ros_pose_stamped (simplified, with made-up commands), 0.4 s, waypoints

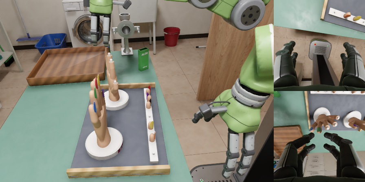R 619 -186 1123, 14 0 -99, 2 100 0, 25, tips 19 -20 147, 18 20 147, -18 20 146, -18 -20 146. L 339 167 987, 14 -10 -99, 14 -98 12, 126, tips 18 74 147, 18 -74 147, -18 -74 147, -18 74 147. Base. Camera 543 454 1366, -5 -81 -59, -100 8 -3
right_pose: {position: {x: 0.6186, y: -0.1856, z: 1.1232}, orientation: {x: 0.012, y: 0.997, z: 0.001, w: 0.071}}
right_gripper: {position: 0.0247}
right_thumb: {thumb_x: 0.0188, thumb_y: -0.0204, thumb_z: 0.1466}
right_index: {index_x: 0.0184, index_y: 0.0204, index_z: 0.1467}
right_middle: {middle_x: -0.0184, middle_y: 0.0200, middle_z: 0.1465}
right_ring: {ring_x: -0.0184, ring_y: -0.0203, ring_z: 0.1464}
left_pose: {position: {x: 0.3393, y: 0.1669, z: 0.9871}, orientation: {x: 0.994, y: 0.074, z: 0.065, w: 0.055}}
left_gripper: {position: 0.1261}
left_thumb: {thumb_x: 0.0184, thumb_y: 0.0740, thumb_z: 0.1466}
left_index: {index_x: 0.0184, index_y: -0.0741, index_z: 0.1465}
left_middle: {middle_x: -0.0184, middle_y: -0.0741, middle_z: 0.1465}
left_ring: {ring_x: -0.0184, ring_y: 0.0741, ring_z: 0.1465}
base: {forward: 0.0000, left: 0.0000, turn_left: 0.000}

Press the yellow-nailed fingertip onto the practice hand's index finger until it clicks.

right_pose: {position: {x: 0.6064, y: -0.1678, z: 1.1401}, orientation: {x: 0.019, y: 0.997, z: -0.002, w: 0.071}}
right_gripper: {position: 0.0236}
right_thumb: {thumb_x: 0.0188, thumb_y: -0.0203, thumb_z: 0.1467}
right_index: {index_x: 0.0184, index_y: 0.0197, index_z: 0.1460}
right_middle: {middle_x: -0.0184, middle_y: 0.0200, middle_z: 0.1466}
right_ring: {ring_x: -0.0184, ring_y: -0.0200, ring_z: 0.1464}
left_pose: {position: {x: 0.3388, y: 0.1671, z: 0.9870}, orientation: {x: 0.994, y: 0.074, z: 0.065, w: 0.055}}
base: {forward: 0.0002, left: 0.0002, turn_left: 0.000}
